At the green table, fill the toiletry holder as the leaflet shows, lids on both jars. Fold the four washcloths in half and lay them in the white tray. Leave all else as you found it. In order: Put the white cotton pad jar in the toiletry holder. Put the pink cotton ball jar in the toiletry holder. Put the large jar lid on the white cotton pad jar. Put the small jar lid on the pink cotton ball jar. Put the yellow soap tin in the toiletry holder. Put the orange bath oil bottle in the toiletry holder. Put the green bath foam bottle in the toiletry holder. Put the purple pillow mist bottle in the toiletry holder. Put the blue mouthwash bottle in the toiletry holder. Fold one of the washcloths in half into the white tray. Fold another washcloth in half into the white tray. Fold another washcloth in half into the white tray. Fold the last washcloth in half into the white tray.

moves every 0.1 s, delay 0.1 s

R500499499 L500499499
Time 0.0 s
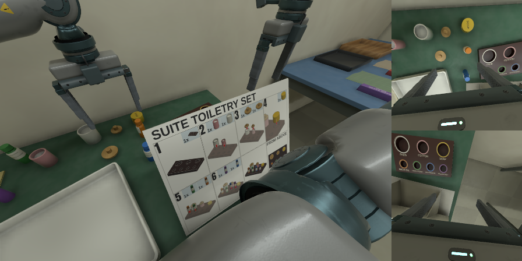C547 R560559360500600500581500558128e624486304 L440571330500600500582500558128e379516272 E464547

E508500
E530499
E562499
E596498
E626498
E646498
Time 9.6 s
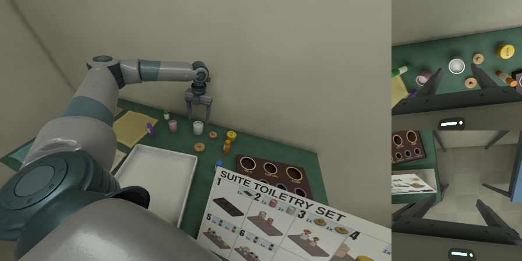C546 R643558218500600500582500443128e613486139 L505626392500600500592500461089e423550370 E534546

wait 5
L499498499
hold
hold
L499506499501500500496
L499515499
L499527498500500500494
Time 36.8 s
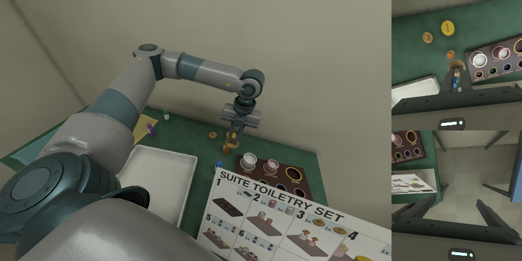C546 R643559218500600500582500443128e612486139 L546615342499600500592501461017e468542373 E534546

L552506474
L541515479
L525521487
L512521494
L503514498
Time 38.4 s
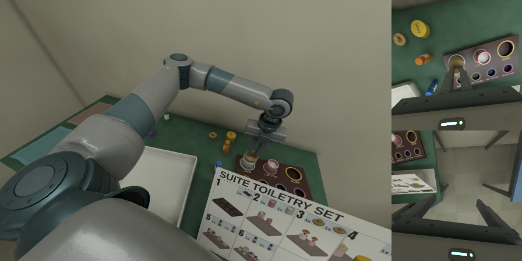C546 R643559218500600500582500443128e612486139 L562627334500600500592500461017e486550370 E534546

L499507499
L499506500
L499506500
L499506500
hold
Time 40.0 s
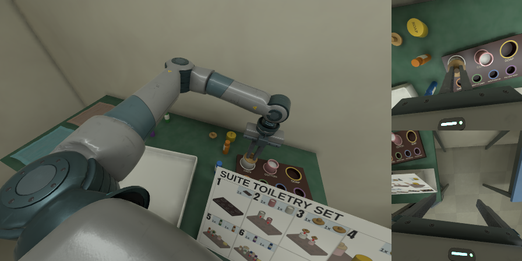C546 R644559219500600500582500443128e613486140 L563630335500600500592500461017e486552370 E534546

L498506499
L498502499
L498499499
L498496499
L498493499
hold
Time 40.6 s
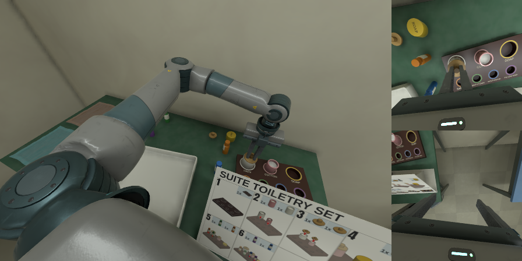C546 R643559218500600500582500443128e612486139 L562629334500600500592500461017e486551369 E534546

hold
L499497500
hold
hold
hold
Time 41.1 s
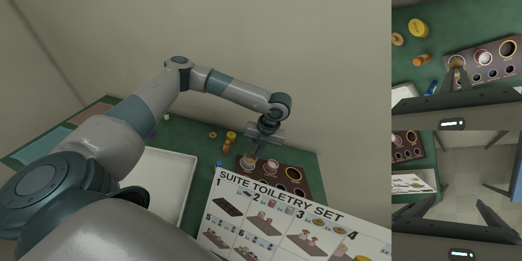C546 R643559218500600500582500443128e612486139 L562628334500600500592500461017e486551370 E534546

L498496500
L498495500
L498497500
L498502499
L498505499
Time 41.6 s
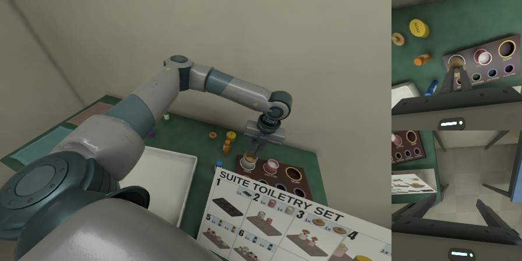C546 R643559218500600500582500443128e612486139 L562627334500600500592500461017e485550370 E534546

L499507499
L499508500
L499508500
L498509500
L498509500
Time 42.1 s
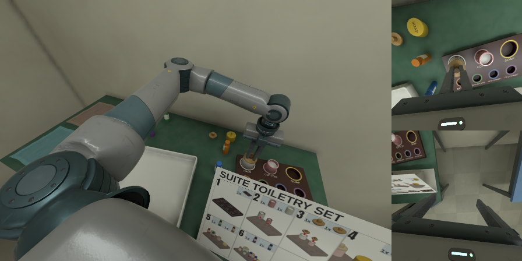C546 R643559218500600500582500443128e612486139 L562630334500600500592500461017e486552370 E534546

L498512500
L498514500
L498515500
hold
hold
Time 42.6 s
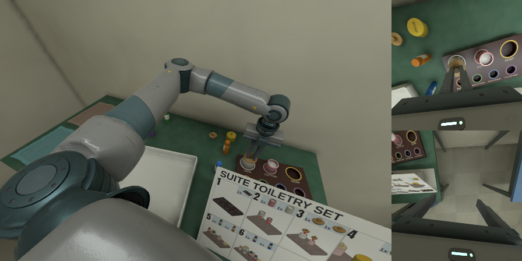C546 R644559219500600500582500443128e613486140 L563630335500600500592500461017e486552370 E534546

L498512500
L498510500
L498507500
L498504500
L498502500
L498499500e501497500
L498496499e502495499
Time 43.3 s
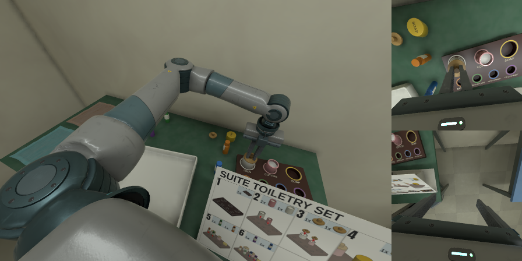C546 R643559219500600500582500443128e613486139 L562629334500600500592500461017e486552370 E534546

L498494499e500494500
hold
hold
L499498500
hold
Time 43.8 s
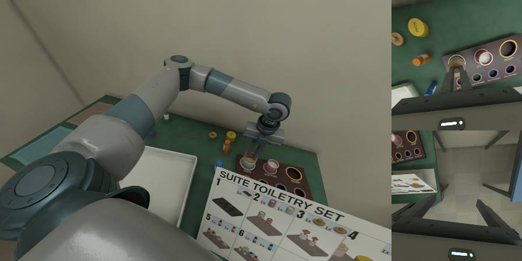C546 R643559218500600500582500443128e612486139 L562628334500600500592500461017e485550370 E534546

hold
hold
L499502500
L498504500
L498506500
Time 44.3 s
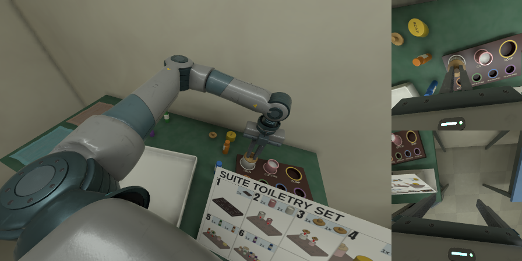C546 R643559218500600500582500443128e612486139 L562628334500600500592500461017e486550370 E534546

L498506500
L499502499
L499500499500500500513
hold
hold
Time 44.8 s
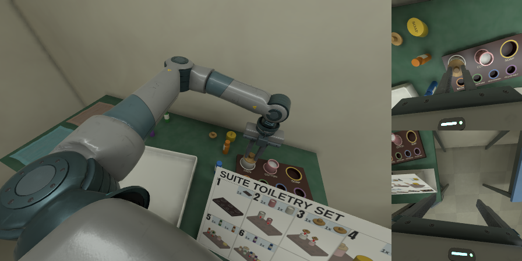C546 R643559218500600500582500443128e612486139 L562629334500600500592500461030e486551370 E534546

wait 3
L498492500
L498483500
L497470503
L494462507
L484466519
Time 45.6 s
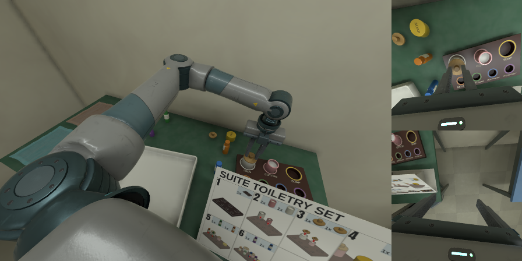C546 R643559218500600500582500443128e612486139 L562624334500600500592500461030e484547370 E534546

L474475533
L464488545
L460495552e450497509
L458500554
L458501554500500500503
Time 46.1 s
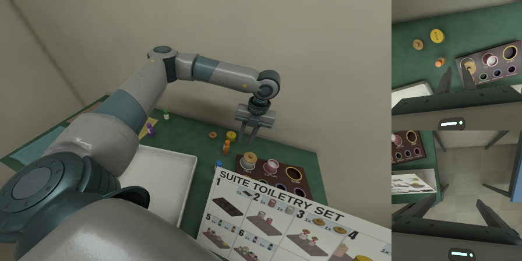C546 R643559218500600500582500443128e612486139 L551616349500600500592500461030e467543373 E534546

L458502554
L458502554
L458503554
L459507552
L465517544e471509499
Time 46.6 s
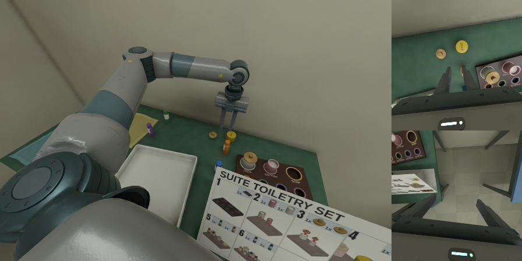C546 R643559218500600500582500443128e612486139 L534617371500600499592500461033e447546374 E534546

Re502499502 L473529534e479513499
L484540520e490518500
L491547510e499521500
L497543503e501520500
L499537500e504518500
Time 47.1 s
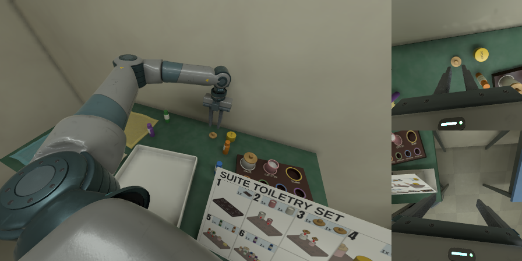C546 R643559218500600500582500443128e613486139 L526631383500600499592500461033e442553374 E534546

L499530499
L499525499
L499522500
L500518500
L499512500
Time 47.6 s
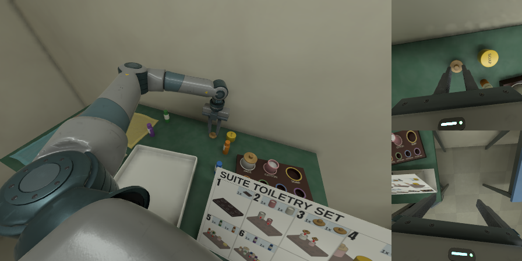C546 R643559218500600500582500443128e613486139 L526643383500600500592500461033e443558374 E534546

hold
hold
L499499499501500500468
hold
hold
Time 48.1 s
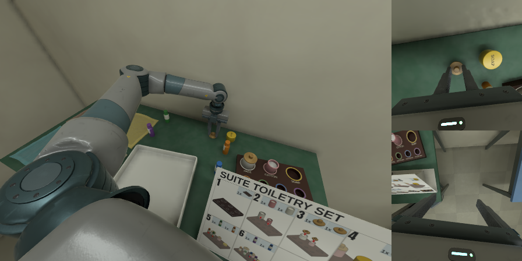C546 R643559218500600500582500443128e613486139 L526645383500600500592500461017e443559374 E534546

hold
hold
hold
L500492499
L500484499
L500471499
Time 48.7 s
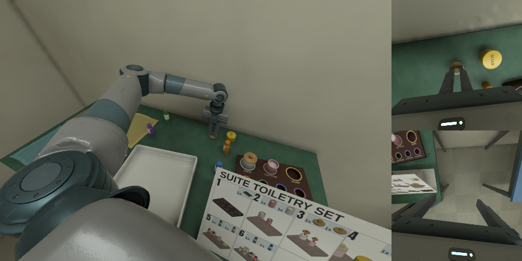C546 R643559218500600500582500443128e613486139 L526644383500600501592500461017e443558374 E534546

L500460498
L501449497
L503441495
L510441489
L518446482e519473501
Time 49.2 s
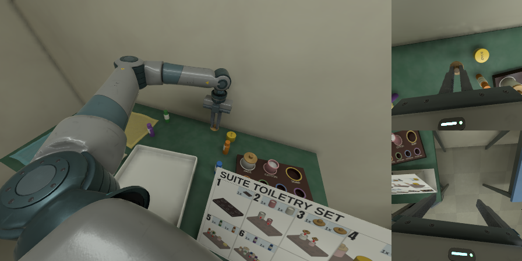C546 R643559218500600500582500443128e613486139 L527624381500600501592500461017e443549374 E534546

L530460472499500500500e530477501
L538474464
L544487458
L546493456
L547496456
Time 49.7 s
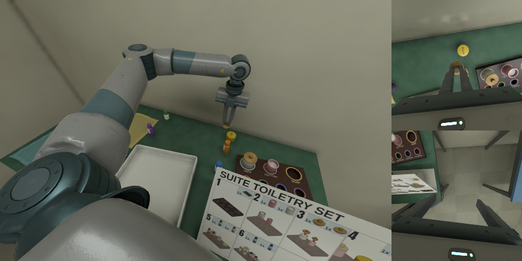C546 R643559218500600500582500443128e613486139 L542613368500600500592500461017e457543374 E534546

L547498456
L547498456
L547498455e554497490
L546497455e555495487
L546497456
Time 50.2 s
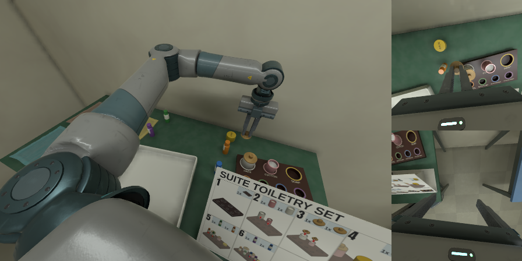C546 R643559218500600500582500443128e612486139 L562613350500600500592500461017e480542371 E534546

L546497456
L546498456
L544501458
L540506461
L531516471
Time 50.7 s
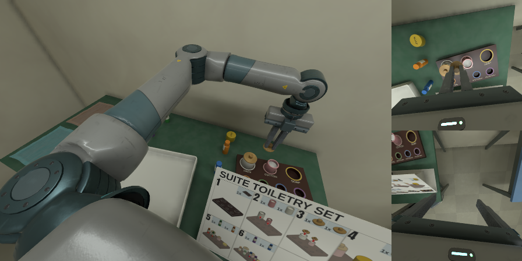C546 R643559218500600500582500443128e612486139 L580613332499600500592500461017e501541363 E534546

L521525480
L510527490
L503523496
L499514498
L499507499
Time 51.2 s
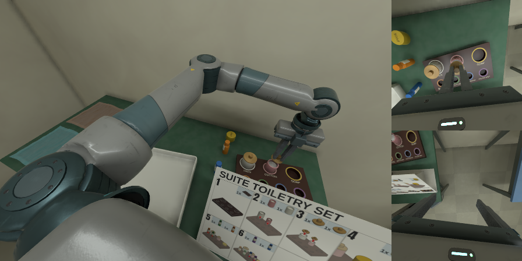C546 R643559218500600500582500443128e612486139 L586622327500600500592500461017e507547360 E534546

hold
hold
hold
hold
L498504500
L498509500
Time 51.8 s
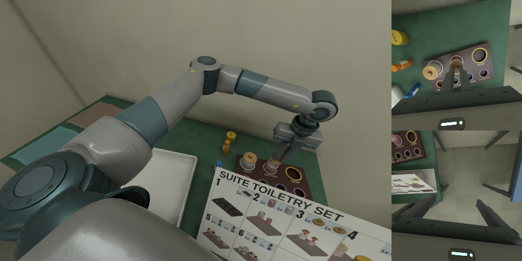C546 R643559218500600500582500443128e612486139 L586623327500600500592500461017e507548360 E534546

L498512499
L498513499
L498510499
L498508500
L499506500
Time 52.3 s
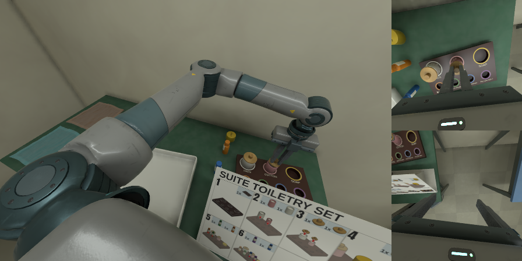C546 R643559218500600500582500443128e612486139 L586628327500600500592500461017e508551360 E534546

L499506500
L499507500
L499507500
L499507500
L498506500
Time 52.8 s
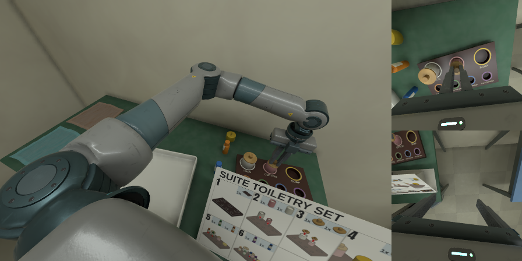C546 R643559218500600500582500443128e612486139 L586630327500600500592500461017e508552360 E534546

hold
hold
hold
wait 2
L498503500
L498501500500500500513
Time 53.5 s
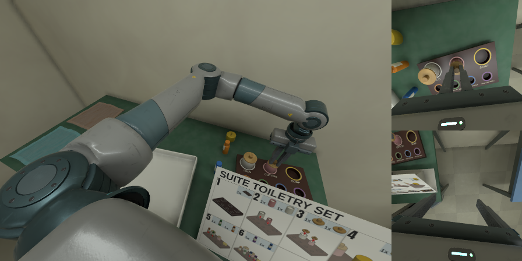C546 R643559219500600500582500443128e613486140 L586631327500600500592500461017e508553360 E534546

L498500500
hold
hold
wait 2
L499493500
L498484500
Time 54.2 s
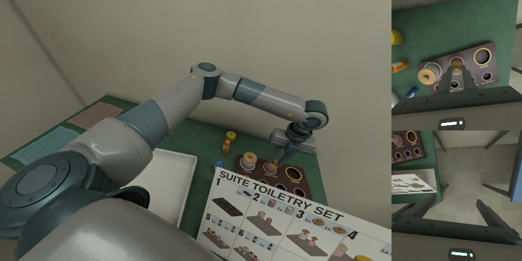C546 R643559218500600500582500443128e612486139 L586631327500600500592500461030e508552360 E534546

L498471501
L495463504500500500507
L487464516e485475507
L478472530500500500506e476482512
L469483542e465489517
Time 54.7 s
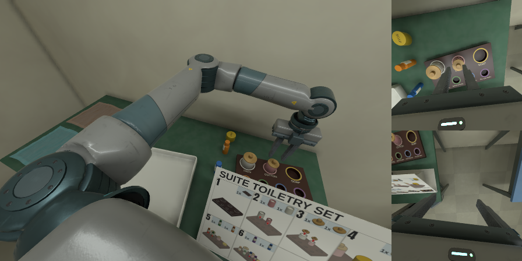C546 R643559218500600500582500443128e612486139 L583618332500600500592500461043e503544362 E534546

L464493549500500500507
L462498553
L461500554500500500507
L461500554
L461501554500500500506
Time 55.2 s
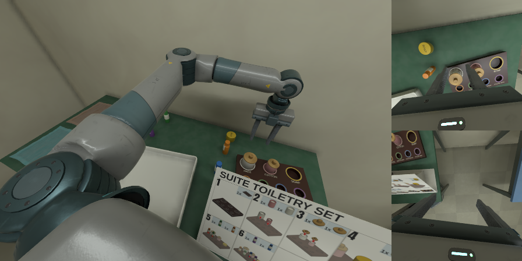C546 R643559218500600500582500443128e612486139 L567617354500600500592499461063e485544369 E534546

L461501554
L461502553500499500505
L464509548
L469519541
L477532528501500501500
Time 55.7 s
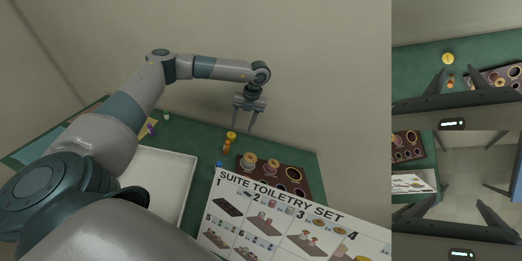C546 R643559218500600500582500443128e613486139 L555620373501600499592499461068e469547373 E534546

L485541516e492518502
L492543507
L495539503
L497533501
L498528499
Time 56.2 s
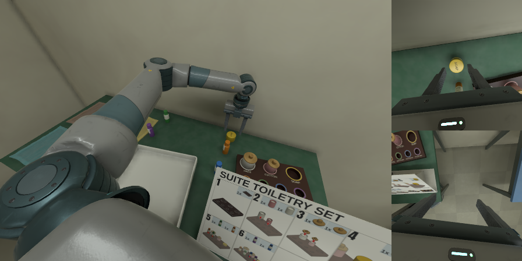C546 R643559218500600500582500443128e612486139 L551636377499600500592500461068e467555374 E534546

L499524499
L499520499
L499513500
hold
hold
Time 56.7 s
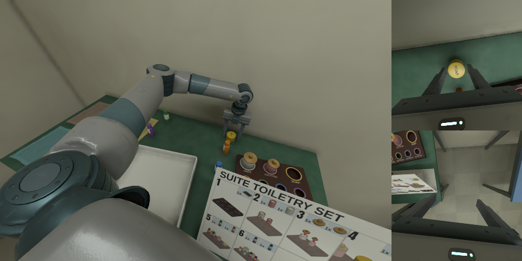C546 R643559218500600500582500443128e612486139 L551644377500600500592500461068e467559373 E534546

L499499500500500499495
hold
L499499500500500500495
hold
L499499499500500500495
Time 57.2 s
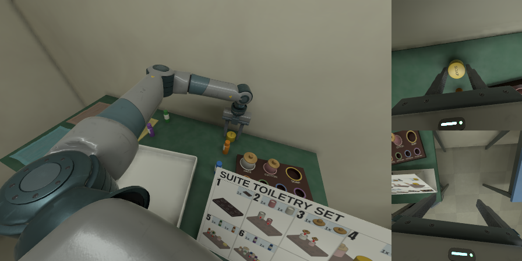C546 R643559218500600500582500443128e612486139 L551644377500600500592500461053e467559373 E534546

hold
L499499499500500500495
hold
L499499500500500500495
hold
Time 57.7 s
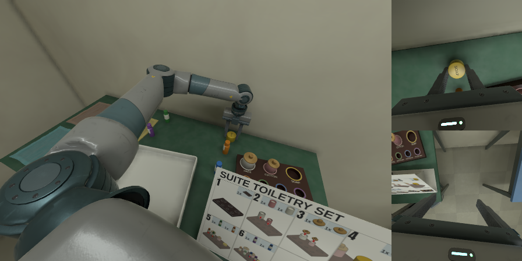C546 R643559218500600500582500443128e612486139 L551644377500600500592500461051e467559373 E534546

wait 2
L501493498
L503486496
L508474493
L514465489
L524460483
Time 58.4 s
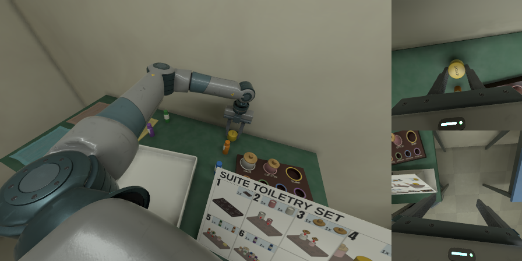C546 R643559218500600500582500443128e612486139 L553637376500600500592500461051e469556373 E534546

L533461478
L542470473
L549480470
L553488468
L554491468
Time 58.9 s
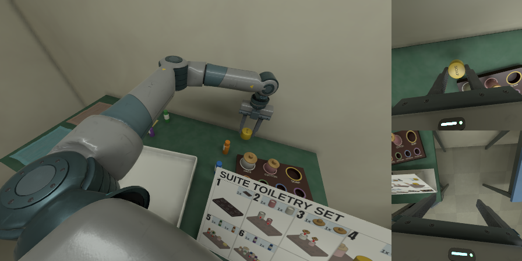C546 R643559218500600500582500443128e612486139 L572626364499600500592501461051e485551369 E534546

L553492468
L553492468
L552493466
L550494463e553498471
L546495458e549497470
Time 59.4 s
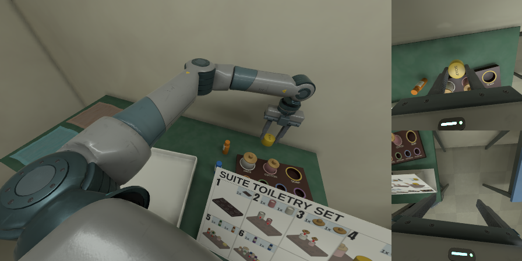C546 R643559218500600500582500443128e612486139 L592624352499600500592501461051e507550360 E534546

L541496453
L535498448
L529500445
L523503446
L518508451
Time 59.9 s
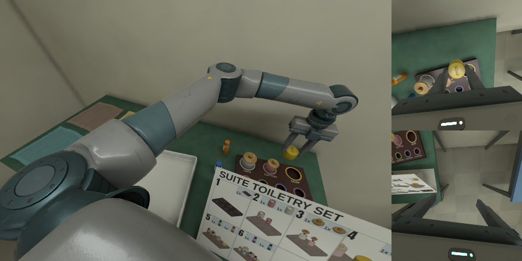C546 R643559218500600500582500443128e612486139 L606624331500600500592501461051e523550349 E534546

L513515462
L508522475
L504524486
L500521494
L499513498
